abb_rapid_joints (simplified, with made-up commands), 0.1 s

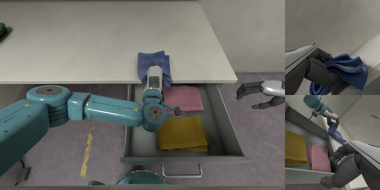R joints 42 97 -56 107 148 -39 -86, 418 -382 840, 13 20 -97, 52 82 24, 50, tips 15 15 125, 21 79 125, 4 80 125. L joints 69 6 -100 99 -30 -97 97, 546 -48 845, 76 -1 -66, -66 0 -76, 4, tips 17 -39 123, 28 -56 125, 5 -59 125. Torso joints 215. Base. Head 0 57. Camera 177 0 1255, 54 0 -84, 0 -100 0
T_ROB_R: MoveAbsJ [41.6,96.8,-55.9,107.1,148.1,-39.2,-85.7], v10, fine, tool0;
T_ROB_R: g_MoveTo 49.6;
T_ROB_R: Set_thumb [15.4,14.6,124.8];
T_ROB_R: Set_index [21.0,78.8,125.4];
T_ROB_R: Set_middle [4.3,79.6,125.3];
T_ROB_L: MoveAbsJ [68.8,6.1,-99.9,99.1,-30.3,-97.0,97.2], v10, fine, tool0;
T_ROB_L: g_MoveTo 3.8;
T_ROB_L: Set_thumb [16.9,-38.7,123.3];
T_ROB_L: Set_index [28.2,-56.4,124.9];
T_ROB_L: Set_middle [4.7,-58.7,125.3];
Set_torso [215.3];
Set_base [0.0,0.0,0.0];
Set_head [0.0,57.2];

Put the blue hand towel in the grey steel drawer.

T_ROB_R: g_MoveTo 50.0;
T_ROB_R: Set_thumb [15.5,14.3,124.8];
T_ROB_R: Set_index [21.0,79.0,125.4];
T_ROB_R: Set_middle [4.3,79.8,125.4];
T_ROB_L: MoveAbsJ [71.4,6.4,-98.0,101.5,-26.2,-97.5,94.5], v150, fine, tool0;
T_ROB_L: g_MoveTo 0.0;
T_ROB_L: Set_thumb [18.9,-67.2,109.7];
T_ROB_L: Set_index [20.1,-38.1,116.4];
T_ROB_L: Set_middle [4.8,-47.2,120.3];
Set_base [0.0,0.2,0.0];
